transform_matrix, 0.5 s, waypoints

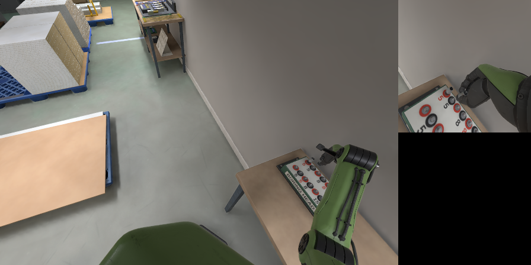R 647 -252 150, 3 -1 -100, 97 -26 3, 6, tips 15 37 124, 24 58 125, 6 59 125, -10 42 56. Base. Head 32 53. Camera 113 39 750, 51 32 -80, 53 -85 0
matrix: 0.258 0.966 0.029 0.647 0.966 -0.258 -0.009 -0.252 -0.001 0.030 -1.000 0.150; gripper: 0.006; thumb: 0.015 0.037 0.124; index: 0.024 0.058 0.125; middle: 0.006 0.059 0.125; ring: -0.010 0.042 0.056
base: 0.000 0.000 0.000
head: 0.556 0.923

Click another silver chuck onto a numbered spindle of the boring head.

matrix: 0.227 0.973 0.048 0.657 0.974 -0.226 -0.021 -0.254 -0.010 0.052 -0.999 0.112; gripper: 0.000; thumb: 0.016 0.052 0.119; index: 0.022 0.050 0.122; middle: 0.006 0.051 0.121; ring: -0.010 0.043 0.055
